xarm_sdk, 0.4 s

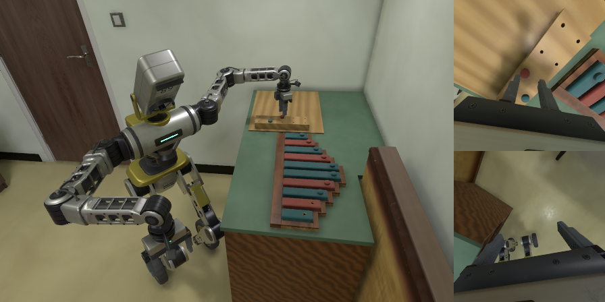R 502 -229 899, 0 0 -100, 0 -100 0, 110. L 85 657 871, 1 0 -100, 92 -40 1, 37. Base. Camera 1030 -365 1652, -66 45 -60, 61 79 -7
right.set_servo_cartesian([502.3, -228.9, 898.9, -180.0, 0.0, 0.0])
right.set_gripper_position(850)
left.set_servo_cartesian([85.4, 657.3, 871.2, 179.7, -0.1, 66.5])
left.set_gripper_position(283)
base.move(0.0, 0.0, 0.0)

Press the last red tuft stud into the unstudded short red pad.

right.set_servo_cartesian([502.2, -229.0, 898.7, -180.0, 0.0, 0.0])
left.set_servo_cartesian([75.8, 663.6, 861.9, 179.9, -0.2, 66.6])
base.move(-0.3, 0.0, 0.0)
